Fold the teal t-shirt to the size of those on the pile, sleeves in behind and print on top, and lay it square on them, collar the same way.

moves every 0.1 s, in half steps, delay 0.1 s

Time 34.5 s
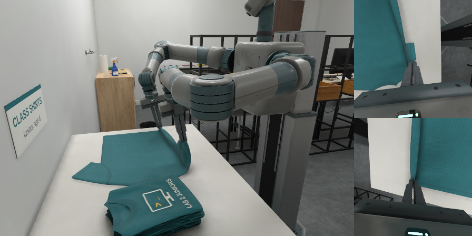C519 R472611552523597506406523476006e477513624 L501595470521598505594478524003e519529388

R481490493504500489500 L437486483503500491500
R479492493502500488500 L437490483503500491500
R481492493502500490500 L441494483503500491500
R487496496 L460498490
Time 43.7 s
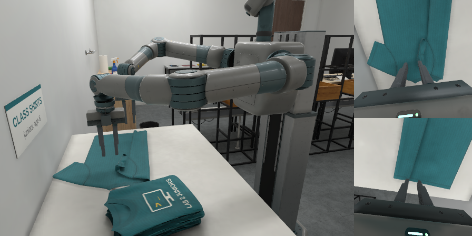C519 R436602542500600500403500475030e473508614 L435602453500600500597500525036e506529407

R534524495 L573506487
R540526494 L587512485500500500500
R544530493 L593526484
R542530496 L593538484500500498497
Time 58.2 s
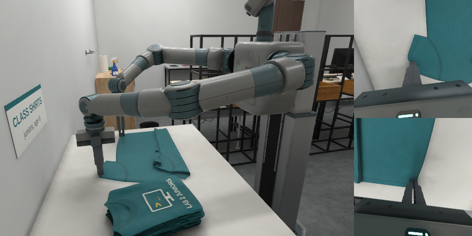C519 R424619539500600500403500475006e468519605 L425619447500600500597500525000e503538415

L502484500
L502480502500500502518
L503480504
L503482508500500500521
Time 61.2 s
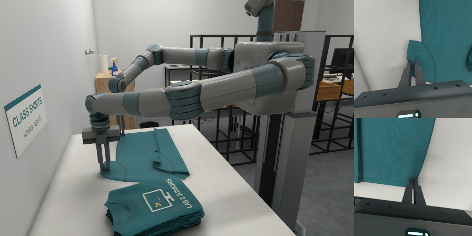C519 R424619539500600500403500475006e468519605 L428619452500600500597500525005e504538413

L510502500
hold
hold
hold
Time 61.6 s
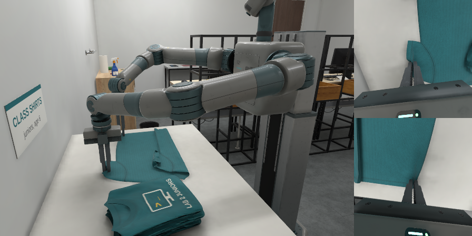C519 R424619539500600500403500475006e468519605 L429619452500600500597500525005e505539412

L504500499500500500495
hold
hold
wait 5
R504494501499500504500 L504486499499500504500
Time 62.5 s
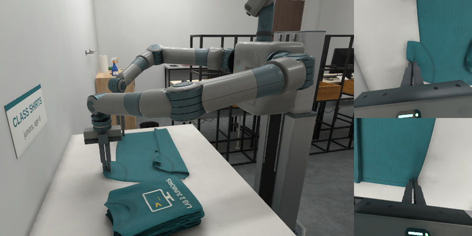C519 R424619539500600500403500475006e468519605 L430619452500600500597500525004e505538412

R506488501498500510500 L508470501497500509500
R509482503496500515500 L512456502496500513500
R512478502496500515500 L521452503496500515500
R514476502496500515500 L525454504496500515500
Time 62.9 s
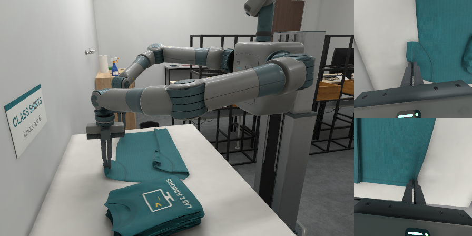C519 R425617540493600498403493475006e470516609 L431613452493600498596507525004e507535406

R516478502496500515500 L529456506498500514500
R517478504496500515500 L535458507498500512500
R521480503496500515500e511484523 L540458508496500513500
R523482507498500512500e511482521 L546462509496500515500
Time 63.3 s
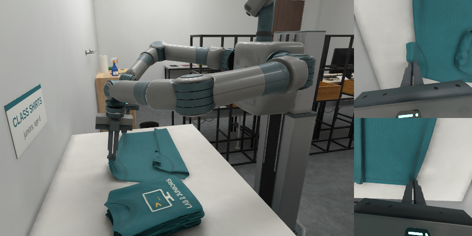C519 R428613541484599496405483475006e473513614 L437605454484599496595517525004e511530399

R527482504496500513500 L550466511496500515500
R527484506496500513500 L552470510498500514500
R529486506496500515500 L554472512498500512500
R529488508498500514500 L557478514496500513500
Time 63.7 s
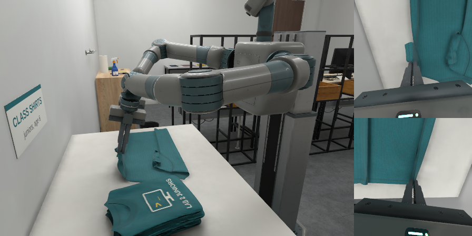C519 R432610542475597493406474476006e475511620 L445600456475597494593526524004e515527393

R531490507498500514500 L559482513496500513500
R531492507496500515500 L559486513496500513500
R531494507496500515500 L559490513498500514500
R529496506496500513500 L557496514498500514500
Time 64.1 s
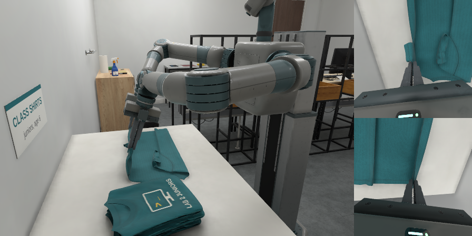C519 R437609543466594491409465476006e478512625 L456597458466594491591535524004e517526389

R529498506498500512500 L556502512496500515500
R527500506498500514500 L554506512496500513500
R527502506496500515500e508512515 L552512512496500513500e500510502
R525504506496500515500 L548516513498500512500
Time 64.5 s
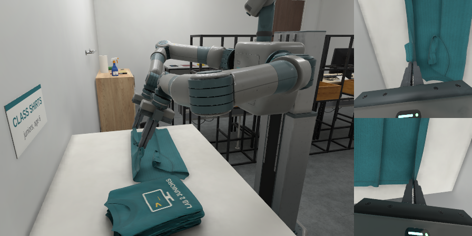C519 R442609544458590490413457477006e480514628 L465598461458590489587543523003e519528388

R523506505496500515500 L544520512496500515500
R521508503496500515500 L540524508496500515500
R519510503496500515500 L535528507496500515500
R516510502496500515500 L529532506496500513500
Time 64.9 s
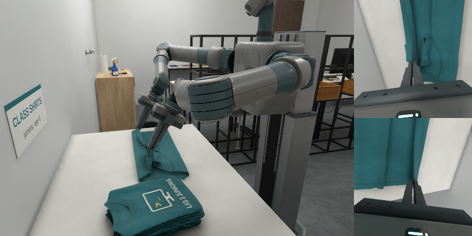C519 R446611545450586487417449478006e481518631 L472603463450586487583551522003e518532389

R514512502496500515500 L525534506496500515500
R510514500496500515500 L517538504496500515500
R506514501498500514495 L512536502498500514500
R504510499 L506526501
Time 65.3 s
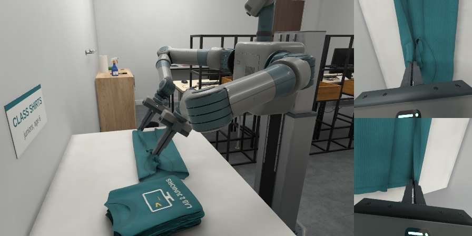C519 R447613546443581485422441480004e482524632 L475609464443581485578559520003e518540390

R502504500499500504500 L504512499499500504500
R502500500
hold
hold
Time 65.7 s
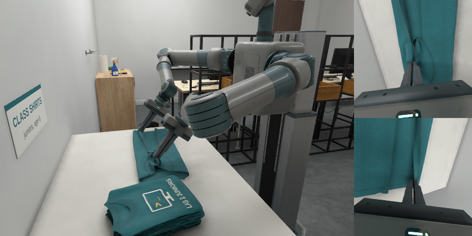C519 R447614546442580485423440480004e482525633 L476611464442580485577560520003e518542391

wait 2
R504496499503500493510 L504498499503500493510
R508498501504500483500 L508498501504500485500
R510498500506500475500e492462487 L510500500506500475500
R514498502507500469509e489454481 L512500502507500469519e501470492
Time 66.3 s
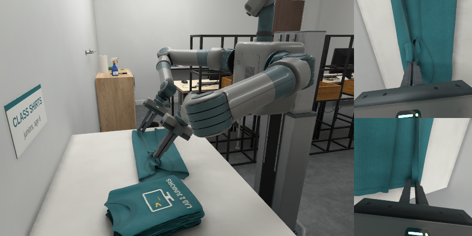C519 R448614546447583486419445479014e482522632 L476611464446583486581555521003e518540390

R514498502509500466500 L512500502509500464500
R516496502510500462508 L513498504509500464527
R516498502510500462500 L515500504511500464500
R514496500509500464505 L513498504511500464505
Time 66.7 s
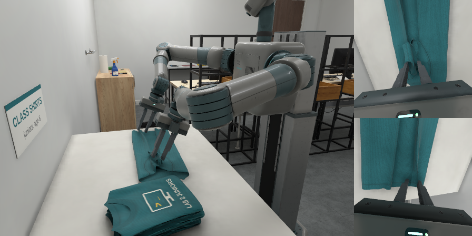C519 R450615547466594492409465477031e480514628 L478611465466593491590536523030e519535389

R514498500507500469500 L512498502509500468500
R512496500506500475500 L511498504506500475500
R510498500504500483500 L509498503504500483500
Re494492489
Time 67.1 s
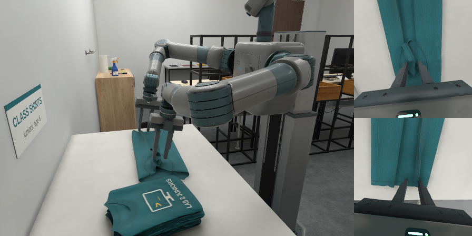C519 R452614547484599496405483475036e478511625 L480611465484599496595517525035e518534389

hold
hold
hold
hold
